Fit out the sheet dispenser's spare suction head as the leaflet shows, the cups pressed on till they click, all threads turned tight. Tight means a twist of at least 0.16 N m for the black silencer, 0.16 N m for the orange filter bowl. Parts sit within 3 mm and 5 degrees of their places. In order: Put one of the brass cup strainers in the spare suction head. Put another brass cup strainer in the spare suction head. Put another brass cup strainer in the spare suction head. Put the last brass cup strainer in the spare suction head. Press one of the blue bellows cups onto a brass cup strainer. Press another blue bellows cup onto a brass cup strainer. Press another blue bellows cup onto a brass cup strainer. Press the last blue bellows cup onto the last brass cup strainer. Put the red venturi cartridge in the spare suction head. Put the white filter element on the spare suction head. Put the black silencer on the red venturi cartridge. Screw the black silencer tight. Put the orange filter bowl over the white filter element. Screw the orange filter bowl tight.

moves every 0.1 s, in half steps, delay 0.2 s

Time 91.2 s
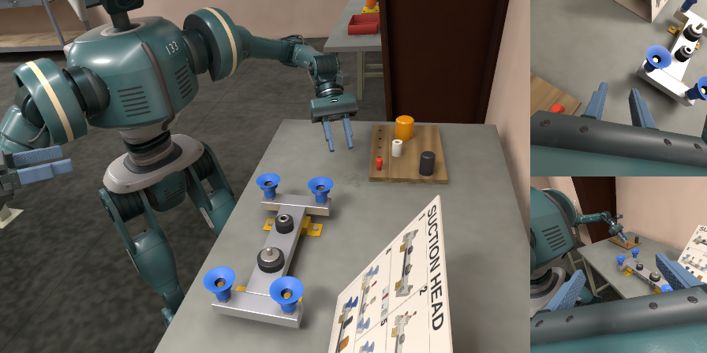C534 R407579392581518555558480421110e329623401 L531632462510568428401499486035e507606573

L575532538502468501500
L556524527500476500500
L534514517500484500500
L516506507
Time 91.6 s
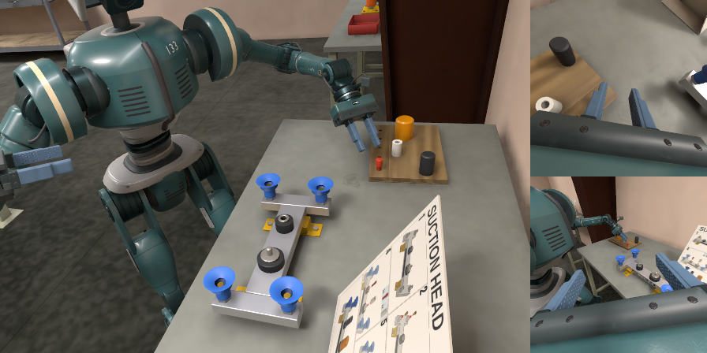C534 R407579392581518555558480421110e329623401 L548639470526569433407499462035e502611574

hold
hold
hold
hold
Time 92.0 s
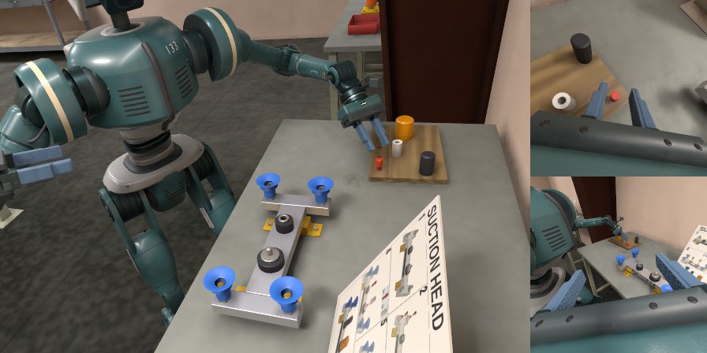C534 R407579392581518555558480421110e329623401 L554641473533569436411498453035e502612574

hold
L498498499
L498496499
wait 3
L502516496501500498500
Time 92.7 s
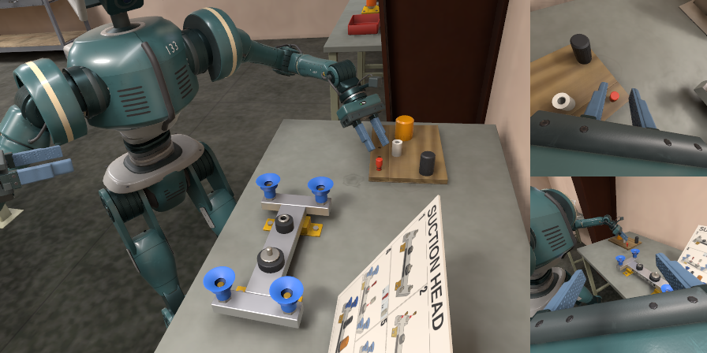C534 R407579392581518555558480421110e329623401 L554641473533569436411498453035e502612574

L505534494
L505540494501500498500
L503538497
L503530499
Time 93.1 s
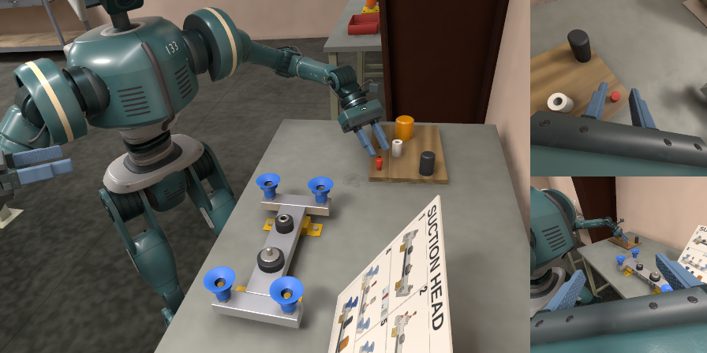C534 R407579392581518555558480421110e329623401 L555645472533569436411499454035e502613573

L500518500e500500500
L500508500
hold
hold
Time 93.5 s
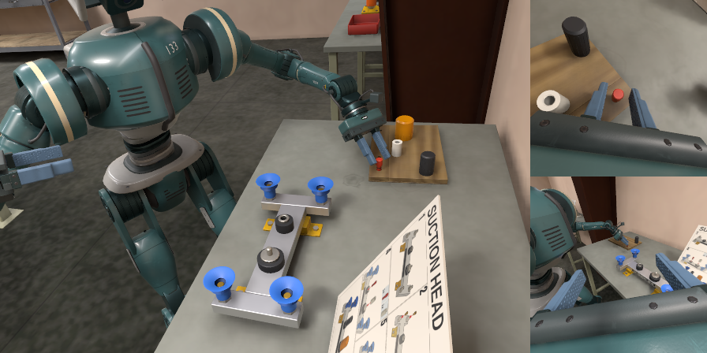C534 R407579392581518555558480421110e329623401 L555651472533569436411500454035e501615572

L500500500500498500475
hold
hold
hold
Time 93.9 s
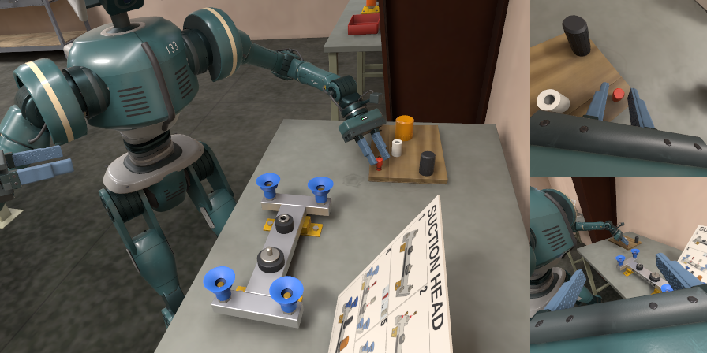C534 R407579392581518555558480421110e329623401 L555651472534569436412500453027e501615572

hold
hold
L500500500500500500493
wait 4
L500492500
L500484500
L500476500
